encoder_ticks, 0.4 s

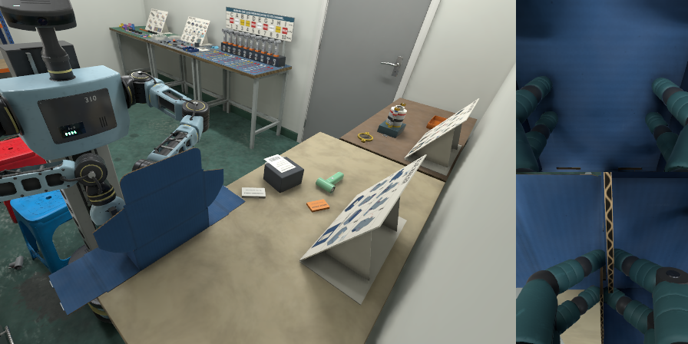R joints 85 38 -91 111 71 -83 -14, 474 -100 855, 24 0 -97, 2 100 0, 0, tips 18 -3 129, 19 12 131, -19 7 127, -19 -8 127. L joints 83 14 -93 81 84 -84 -115, 487 9 816, 0 0 -100, 100 -4 0, 86, tips 18 51 131, 19 -51 131, -19 -51 131, -19 51 131. Torso joints 619. Base. Camera 1045 -247 1460, -50 64 -58, 75 65 7
3014,2478,1010,3307,2855,1099,1884,0,18,-3,129,19,12,131,-19,7,127,-19,-8,127,2987,2211,992,2966,2999,1092,736,86,18,51,131,19,-51,131,-19,-51,131,-19,51,131,619,0,0,2048

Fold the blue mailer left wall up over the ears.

2991,2463,997,3262,2833,1128,1862,0,18,-1,128,19,8,129,-19,-6,120,-19,4,121,2979,2205,987,2948,2996,1098,733,83,19,50,132,19,-48,132,-19,-50,131,-19,52,131,618,0,0,2048
